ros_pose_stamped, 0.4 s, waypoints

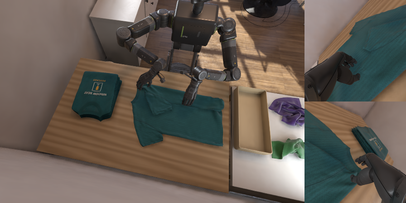R 497 -252 60, 0 0 -100, 53 -85 0, 54, tips 14 33 125, 21 101 126, 4 103 125, -13 102 122, -27 101 104. L 534 44 50, 0 0 -100, -97 24 0, 36, tips 14 -32 125, 21 -85 129, 4 -80 126, -12 -81 121, -27 -82 109. Base. Camera 1037 -83 1070, -39 -9 -92, -21 98 -1
right_pose: {position: {x: 0.4966, y: -0.2518, z: 0.0599}, orientation: {x: -0.962, y: -0.274, z: 0.000, w: 0.000}}
right_gripper: {position: 0.0538}
right_thumb: {thumb_x: 0.0142, thumb_y: 0.0329, thumb_z: 0.1247}
right_index: {index_x: 0.0208, index_y: 0.1008, index_z: 0.1258}
right_middle: {middle_x: 0.0044, middle_y: 0.1025, middle_z: 0.1255}
right_ring: {ring_x: -0.0128, ring_y: 0.1024, ring_z: 0.1221}
right_little: {little_x: -0.0274, little_y: 0.1006, little_z: 0.1043}
left_pose: {position: {x: 0.5341, y: 0.0444, z: 0.0503}, orientation: {x: -0.617, y: 0.787, z: 0.000, w: 0.002}}
left_gripper: {position: 0.0360}
left_thumb: {thumb_x: 0.0142, thumb_y: -0.0319, thumb_z: 0.1245}
left_index: {index_x: 0.0211, index_y: -0.0854, index_z: 0.1289}
left_middle: {middle_x: 0.0043, middle_y: -0.0803, middle_z: 0.1256}
left_ring: {ring_x: -0.0124, ring_y: -0.0808, ring_z: 0.1213}
left_little: {little_x: -0.0270, little_y: -0.0823, little_z: 0.1095}
base: {forward: 0.0000, left: 0.0000, turn_left: 0.000}

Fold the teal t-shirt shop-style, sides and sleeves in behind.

right_gripper: {position: 0.0536}
right_thumb: {thumb_x: 0.0143, thumb_y: 0.0330, thumb_z: 0.1247}
right_index: {index_x: 0.0208, index_y: 0.1027, index_z: 0.1257}
right_middle: {middle_x: 0.0044, middle_y: 0.1021, middle_z: 0.1259}
right_ring: {ring_x: -0.0128, ring_y: 0.1022, ring_z: 0.1215}
right_little: {little_x: -0.0276, little_y: 0.1022, little_z: 0.1040}
left_gripper: {position: 0.0405}
left_thumb: {thumb_x: 0.0143, thumb_y: -0.0320, thumb_z: 0.1246}
left_index: {index_x: 0.0212, index_y: -0.0950, index_z: 0.1275}
left_middle: {middle_x: 0.0043, middle_y: -0.0805, middle_z: 0.1256}
left_ring: {ring_x: -0.0124, ring_y: -0.0810, ring_z: 0.1214}
left_little: {little_x: -0.0271, little_y: -0.0825, little_z: 0.1094}
